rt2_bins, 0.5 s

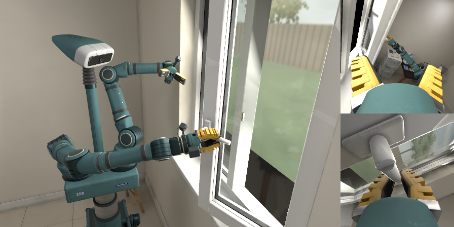R 609 389 1418, 25 95 18, 15 -22 96, 13. L 150 396 1528, 98 -21 -7, -17 -92 36, 87. Camera 1244 -7 1807, -87 31 -38, 33 94 0

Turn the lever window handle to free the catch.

0 148 101 128 128 130 146 100 128 128 128 128 128 128 1
